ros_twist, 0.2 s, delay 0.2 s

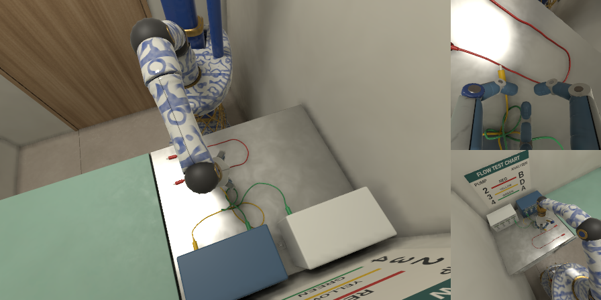R 517 169 49, -38 8 -92, -21 96 17, 30, tips 0 -23 133, 20 11 133, -20 12 133. Base. Camera 761 218 731, -43 -4 -90, 0 100 -4

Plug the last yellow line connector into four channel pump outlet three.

twist: {linear: {x: 0.006, y: -0.025, z: -0.028}, angular: {x: 0.00, y: 0.00, z: 0.29}}
gripper: {position: 0.030}
thumb: {thumb_x: 0.000, thumb_y: 0.000, thumb_z: 0.000}
index: {index_x: 0.000, index_y: 0.000, index_z: 0.000}
middle: {middle_x: 0.000, middle_y: 0.000, middle_z: 0.000}
cmd_vel: {linear: {x: 0.000, y: 0.000}, angular: {z: 0.00}}
